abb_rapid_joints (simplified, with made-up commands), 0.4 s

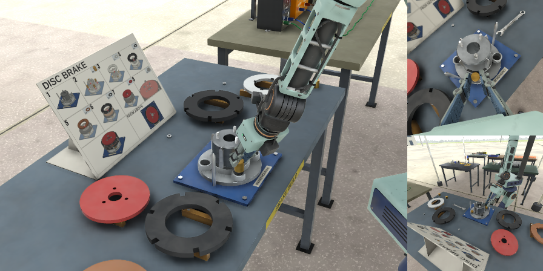R joints -60 31 -4 129 -107 22 146, 392 337 93, 55 13 -82, 23 -97 0, 24. Torso joints 395. Base. Camera -495 655 758, 82 -20 -53, -26 -97 -3
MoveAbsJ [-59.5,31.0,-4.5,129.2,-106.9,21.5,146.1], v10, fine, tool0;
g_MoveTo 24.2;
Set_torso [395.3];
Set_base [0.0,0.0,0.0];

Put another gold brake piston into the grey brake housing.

MoveAbsJ [-57.6,33.7,-2.7,128.7,-112.4,22.9,151.3], v40, fine, tool0;
g_MoveTo 14.9;
